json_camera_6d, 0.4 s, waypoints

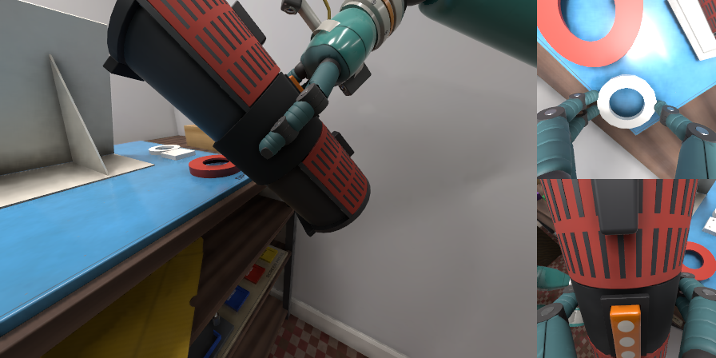R -5 -56 222, -69 71 17, -16 -38 91, 104, tips 0 -61 146, 12 60 147, -12 60 147. L -713 27 222, 0 92 39, 30 37 -88, 74, tips 0 47 146, 12 -45 147, -12 -44 147. Base. Head -9 23. Camera 945, 0 -92 -39
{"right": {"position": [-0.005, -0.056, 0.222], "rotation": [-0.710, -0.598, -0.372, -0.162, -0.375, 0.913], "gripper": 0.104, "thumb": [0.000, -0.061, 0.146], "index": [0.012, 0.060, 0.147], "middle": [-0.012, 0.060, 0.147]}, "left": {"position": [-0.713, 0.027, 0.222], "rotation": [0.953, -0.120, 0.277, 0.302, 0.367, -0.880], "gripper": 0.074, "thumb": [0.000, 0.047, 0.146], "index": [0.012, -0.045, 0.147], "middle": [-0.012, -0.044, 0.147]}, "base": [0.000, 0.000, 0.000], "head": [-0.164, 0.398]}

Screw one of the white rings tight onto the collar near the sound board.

{"right": {"position": [-0.004, -0.059, 0.221], "rotation": [-0.712, -0.601, -0.362, -0.162, -0.361, 0.918], "gripper": 0.089, "thumb": [0.000, -0.025, 0.145], "index": [0.012, 0.027, 0.147], "middle": [-0.012, 0.028, 0.147]}, "left": {"position": [-0.695, -0.015, 0.200], "rotation": [0.953, -0.121, 0.277, 0.302, 0.367, -0.880], "gripper": 0.059, "thumb": [0.000, 0.030, 0.144], "index": [0.012, -0.031, 0.146], "middle": [-0.012, -0.031, 0.146]}, "base": [0.000, 0.000, 0.000], "head": [-0.164, 0.398]}
